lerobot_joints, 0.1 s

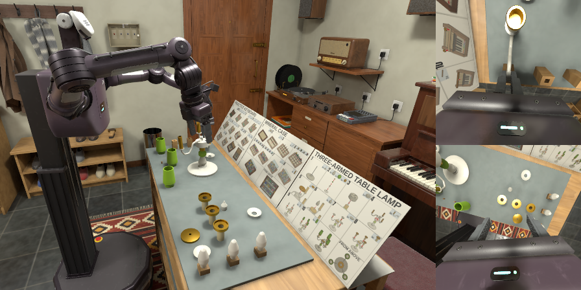R joints 144 55 -132 89 -82 29 86, 530 -361 370, 18 11 -98, 53 -85 0, 80. L joints 93 28 -127 49 -66 22 37, 621 342 82, -1 6 -100, -98 -20 -1, 10. Torso joints 759. Base. Camera 450 -1202 714, 15 90 -41, 99 -16 1
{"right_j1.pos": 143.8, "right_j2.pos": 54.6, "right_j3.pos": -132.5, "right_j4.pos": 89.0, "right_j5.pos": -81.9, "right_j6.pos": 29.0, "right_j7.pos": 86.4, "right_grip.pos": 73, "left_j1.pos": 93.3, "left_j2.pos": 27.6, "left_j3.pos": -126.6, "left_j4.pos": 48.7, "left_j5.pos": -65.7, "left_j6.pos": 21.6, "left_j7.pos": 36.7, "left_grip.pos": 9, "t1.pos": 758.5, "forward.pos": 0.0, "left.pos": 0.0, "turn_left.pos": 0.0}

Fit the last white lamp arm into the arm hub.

{"right_j1.pos": 143.9, "right_j2.pos": 54.7, "right_j3.pos": -132.5, "right_j4.pos": 89.2, "right_j5.pos": -81.9, "right_j6.pos": 29.0, "right_j7.pos": 86.4, "right_grip.pos": 73, "left_j1.pos": 96.0, "left_j2.pos": 28.6, "left_j3.pos": -125.9, "left_j4.pos": 50.8, "left_j5.pos": -68.0, "left_j6.pos": 21.4, "left_j7.pos": 36.6, "left_grip.pos": 0, "t1.pos": 758.7, "forward.pos": 0.0, "left.pos": 0.0, "turn_left.pos": 0.0}
